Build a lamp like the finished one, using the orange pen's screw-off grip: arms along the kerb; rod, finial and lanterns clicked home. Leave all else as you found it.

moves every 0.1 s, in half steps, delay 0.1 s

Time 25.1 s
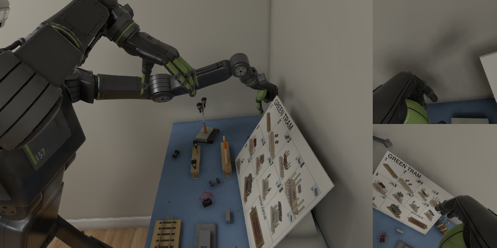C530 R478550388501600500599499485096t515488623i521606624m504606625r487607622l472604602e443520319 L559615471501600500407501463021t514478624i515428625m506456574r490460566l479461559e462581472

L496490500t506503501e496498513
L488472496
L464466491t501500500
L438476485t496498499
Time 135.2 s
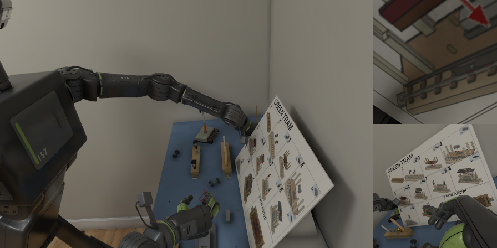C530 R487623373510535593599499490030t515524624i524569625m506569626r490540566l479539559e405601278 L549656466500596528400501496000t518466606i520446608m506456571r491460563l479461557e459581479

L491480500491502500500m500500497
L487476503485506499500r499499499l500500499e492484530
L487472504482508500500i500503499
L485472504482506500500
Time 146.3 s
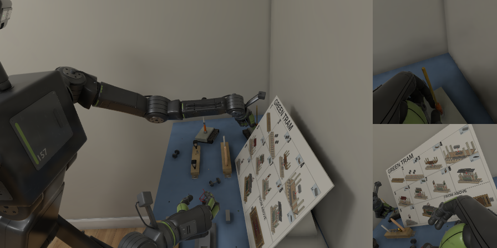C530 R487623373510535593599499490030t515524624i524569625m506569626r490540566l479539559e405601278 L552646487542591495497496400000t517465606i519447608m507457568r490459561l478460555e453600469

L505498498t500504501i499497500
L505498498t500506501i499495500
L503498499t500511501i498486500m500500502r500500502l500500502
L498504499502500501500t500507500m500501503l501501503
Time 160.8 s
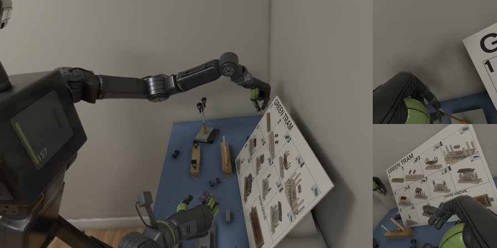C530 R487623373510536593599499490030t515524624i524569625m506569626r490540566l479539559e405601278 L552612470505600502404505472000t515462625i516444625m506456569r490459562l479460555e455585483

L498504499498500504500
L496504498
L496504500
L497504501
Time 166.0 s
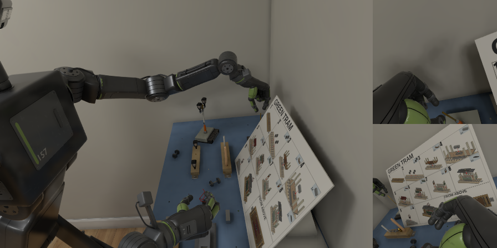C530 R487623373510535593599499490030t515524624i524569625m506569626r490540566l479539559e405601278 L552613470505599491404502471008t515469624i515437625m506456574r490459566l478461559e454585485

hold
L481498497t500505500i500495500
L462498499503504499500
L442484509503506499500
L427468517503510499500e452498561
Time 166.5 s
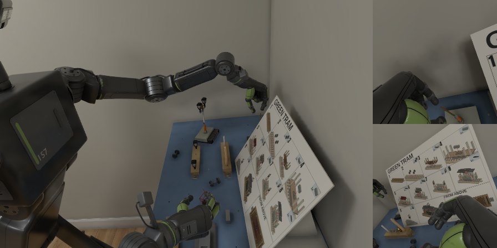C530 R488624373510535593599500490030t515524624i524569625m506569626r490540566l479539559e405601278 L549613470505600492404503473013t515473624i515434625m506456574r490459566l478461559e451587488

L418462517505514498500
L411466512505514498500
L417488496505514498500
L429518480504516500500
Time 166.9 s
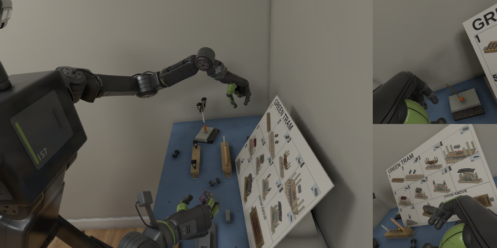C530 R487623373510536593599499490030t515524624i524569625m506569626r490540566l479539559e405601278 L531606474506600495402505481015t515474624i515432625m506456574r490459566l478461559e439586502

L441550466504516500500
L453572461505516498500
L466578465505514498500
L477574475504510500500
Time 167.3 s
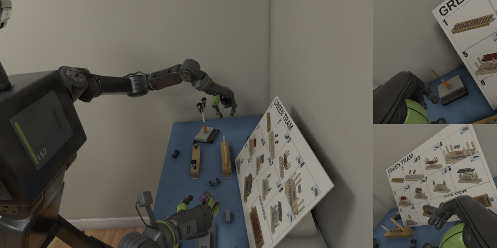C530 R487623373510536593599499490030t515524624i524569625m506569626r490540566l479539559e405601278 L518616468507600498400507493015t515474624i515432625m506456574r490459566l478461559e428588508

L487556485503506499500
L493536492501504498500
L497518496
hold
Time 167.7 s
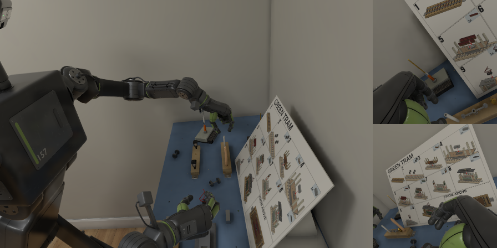C530 R487623373510536593599499490030t515524624i524569625m506569626r490540566l479539559e405601278 L515629464508600500400508499015t515474624i515432625m506456574r490459566l478461559e424592508

hold
hold
L497510501t500496500i500504500
L497526501502502501500
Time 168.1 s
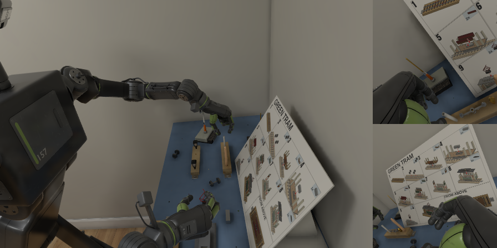C530 R487623373510535593599499490030t515524624i524569625m506569626r490540566l479539559e405601278 L515631464508600500400508499015t515474624i515432625m506456574r490459566l478461559e424593508

L496532498i500504500
L496526498500500500500t500497500i500504500
L498514499i500504500
L498502499t500497500i500505500
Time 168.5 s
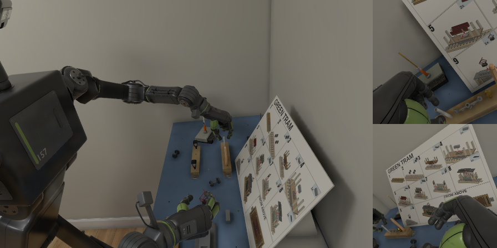C530 R487623373510536593599499490030t515524624i524569625m506569626r490540566l479539559e405601278 L515637464507600500400507500008t515470624i515437625m506456574r490459566l478461559e423595507

Li500505500
Lt500497500i501505500
L498498499t500497500i501505500
Lt500502500i501505500
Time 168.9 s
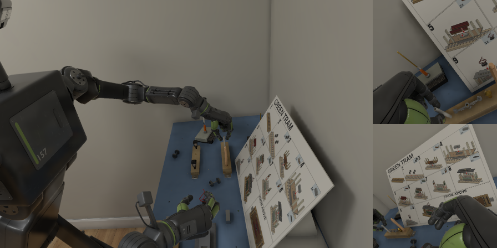C530 R487623373510536593599499490030t515524624i524569625m506569626r490540566l479539559e405601278 L515637464508600500400508500002t515467624i516443626m506456574r490459566l478461559e423595507

Li501505500
Lt500499500i500502499
Lt500495499i500503498m500500498r500500498l501500498
Lt500494499i500503498m500500497r500500497
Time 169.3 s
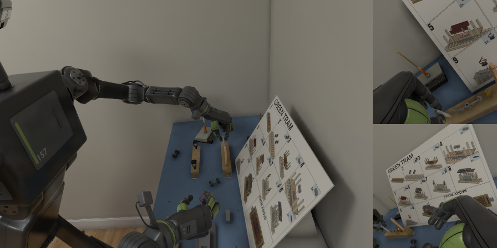C530 R487623373510536593599499490030t515524624i524569625m506569626r490540566l479539559e405601278 L515637464508600500400508500001t515467624i517448625m506456574r490459566l478461559e423595507

Lm500500497l501500497
Lm500500497r499500497
Lt501497500m500500497l500499498
Lr500499498
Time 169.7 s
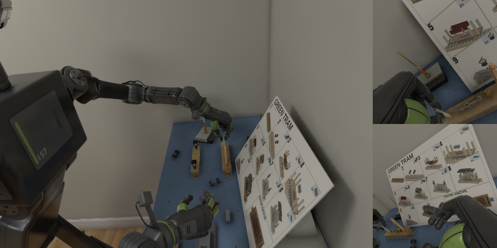C530 R487623373510536593599499490030t515524624i524569625m506569626r490540566l479539559e405601278 L515637464508600500400508500000t515465624i517447625m506456570r490460563l479461556e423595507

hold
L498494499
L498484499
L498470499
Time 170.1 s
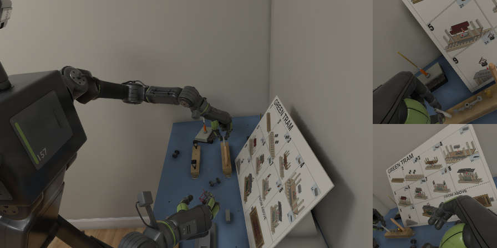C530 R487623373510536593599499490030t515524624i524569625m506569626r490540566l479539559e405601278 L515637464507600500400507500000t515465624i517447625m506456569r490459561l479460555e423595507

L503456499
L513446502
L531436504
L552428508
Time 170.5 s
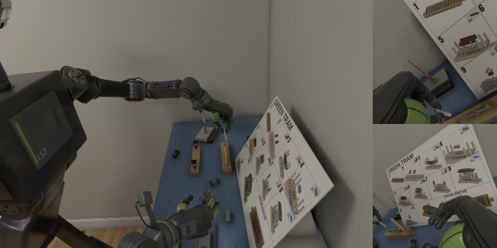C530 R487623373510536593599499490030t515524624i524569625m506569626r490540566l479539559e405601278 L518627465508600501400508500000t515465624i517447625m506456569r490459561l479460555e425593507

L567426509
L575428511499500502500
L581434512
L581442512
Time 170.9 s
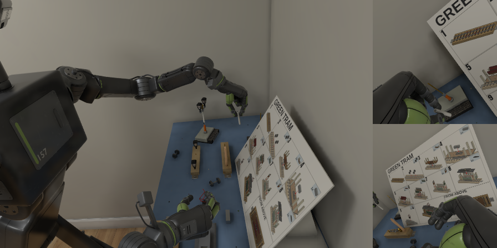C530 R488623373510536593599499490030t515524624i524569625m506569626r490540566l479539559e405601278 L534612467506600500400506500000t515465624i517447625m506456569r490459561l479460555e438589500

L575452511
L566464511
L547484508
L527500504
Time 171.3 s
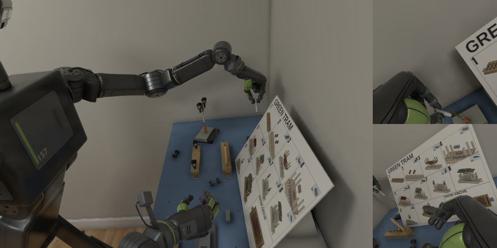C530 R488623373510535593599499490030t515524624i524569625m506569626r490540566l479539559e405601278 L550603469506600500400506500000t515465624i517447625m506456569r490459561l479460555e452582489

L513502502
hold
hold
hold
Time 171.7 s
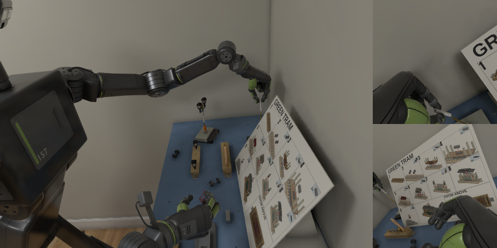C530 R487623373510536593599499490030t515524624i524569625m506569626r490540566l479539559e405601278 L553603470507600500400507500000t515465624i517447625m506456569r490459561l479460555e455581486

L497502501503500504500
L499506502503500508500
L500504500501500507500
L499504497500500504500
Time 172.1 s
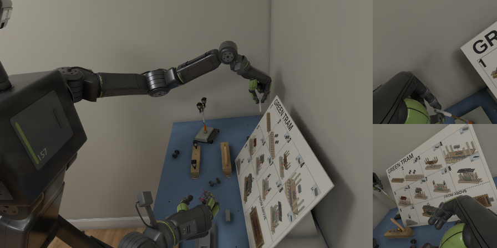C530 R487623373510536593599499490030t515524624i524569625m506569626r490540566l479539559e405601278 L553605470503600501400503500000t515465624i517447625m506456569r490459561l479460555e456580485

L496506498
L496504500
L497504501
L498504499500500500500
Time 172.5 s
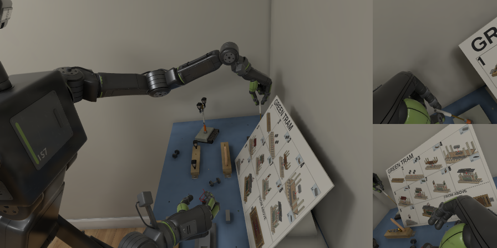C530 R487623373510536593599499490030t515524624i524569625m506569626r490540566l479539559e405601278 L553606470501600501400501500000t515465624i517447625m506456569r490459561l479460555e456580484

hold
hold
hold
L498510499
L500526500
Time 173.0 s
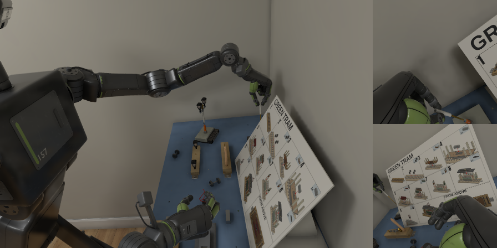C530 R487623373510535593599499490030t515524624i524569625m506569626r490540566l479539559e405601278 L553607470501600501400501500000t515465624i517447625m506456569r490459561l479460555e456580484

L500536500
L498540499
L496544498e496514500
L496542498
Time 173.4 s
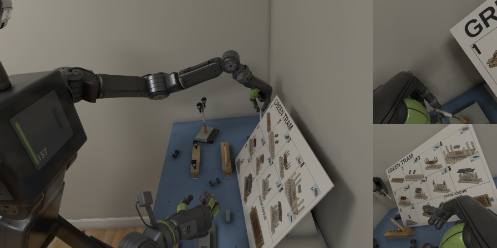C530 R487623373510536593599499490030t515524624i524569625m506569626r490540566l479539559e405601278 L553615470501600501400501500000t515465624i517447625m506456569r490459561l479460555e455583484

L498534499
L498524499
L496516498
L496510498
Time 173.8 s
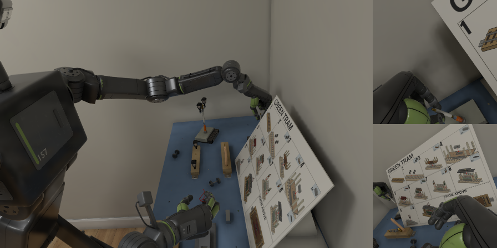C530 R487623373510535593599499490030t515524624i524569625m506569626r490540566l479539559e405601278 L553623470501600501400501500000t515465624i517447625m506456569r490459561l479460555e454586484

hold
L498498499
hold
hold
Lt500497499i500502500
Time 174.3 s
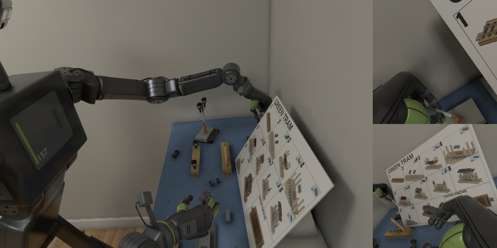C530 R487623373510535593599499490030t515524624i524569625m506569626r490540566l479539559e405601278 L553625470501600501400501500000t515465624i517447625m506456569r490459561l479460555e454587483

Lt500499500i500501500
Lt500501500i500499500
Lt500504500i500497499
Lt500506500i499495500
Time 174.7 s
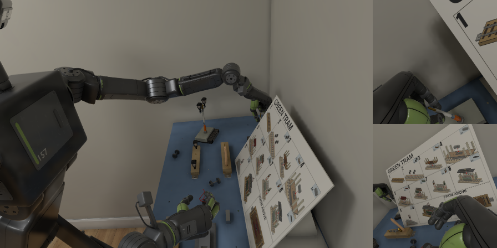C530 R487623373510536593599499490030t515524624i524569625m506569626r490540566l479539559e405601278 L553625470501600501400501500000t515466624i516447625m506456569r490459561l479460555e454587483

Lt500506500i498490500m500500502r500500502l500500502
Lt500502500i499492501
Li499494500m500500502
Lm500500502r499500502l500500502
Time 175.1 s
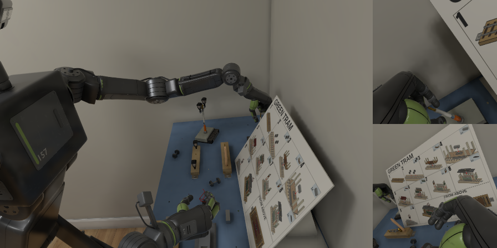C530 R487623373510536593599499490030t515524624i524569625m506569626r490540566l479539559e405601278 L553625470501600501400501500009t515472624i515438625m507456570r490459563l479460557e454587483

Lm500500502
L498494499m500500502
L498488499m500500502r500501501l500501501
L496480498
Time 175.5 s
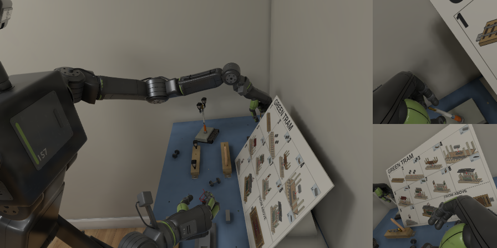C530 R487623373510535593599499490030t515524624i524569625m506569626r490540566l479539559e405601278 L553624470501600501400501500010t515471624i515436625m507456573r490459565l478460559e454587483

L496462500r500501501
L497448501
L498450499
L496462498
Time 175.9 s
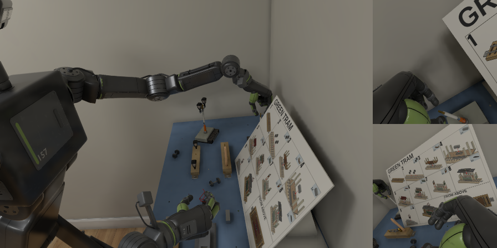C530 R487623373510535593599499490030t515524624i524569625m506569626r490540566l479539559e405601278 L553616470501600501400501500010t515471624i515436625m507456574r490460566l478461559e455584484

L496478498
hold
hold
hold
hold
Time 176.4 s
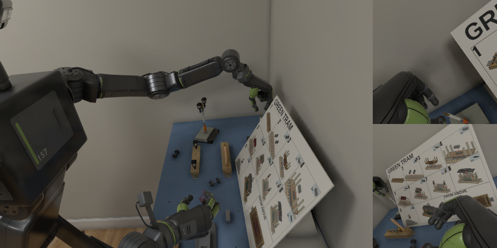C530 R487623373510536593599499490030t515524624i524569625m506569626r490540566l479539559e405601278 L553613470501600501400501500010t515471624i515436625m507456574r490460566l478461559e455582484

Lt500501500i500498501m499501501
Lt500510502i500488503m499499510
Lt500524502i503474502m498487534
Lt500535500i507466499m498456548
Lt500532497i506472497m499443539
Li506483497m502456517
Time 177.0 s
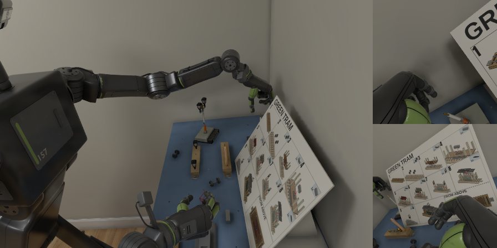C530 R487623373510536593599499490030t515524624i524569625m506569626r490540566l479539559e405601278 L553613470501600501400501500050t515492627i518411628m505444609r490460566l478461559e455582484

Lm502475502
Lm502489499
hold
hold
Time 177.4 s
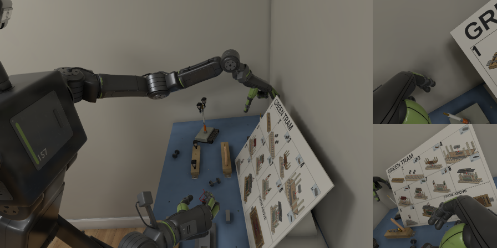C530 R487623373510535593599499490030t515524624i524569625m506569626r490540566l479539559e405601278 L553613470501600501400501500096t515512623i524394624m506396626r490460566l478461559e455582484

hold
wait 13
L483502494t500492501i500506501m500505500
L465504485t500484501i500516501m500512500
L445496477500502500500t500485501i500515501m500512500
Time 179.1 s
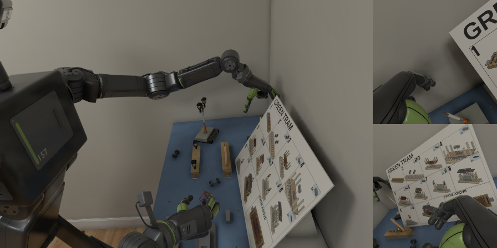C530 R488623373510535593599499490030t515524624i524569625m506569626r490540566l479539559e405601278 L552613470501600501400501500096t515510623i524396625m507394625r490460566l478461559e454583485

L426486470500504500500t500488500i500512500m500512500
L411480462498504499500t500487500i500512500m500512500
L407484458498504499500t500486500i500512500m500512500e454508547
L411510460500504500500t500487500i500512500m500512500
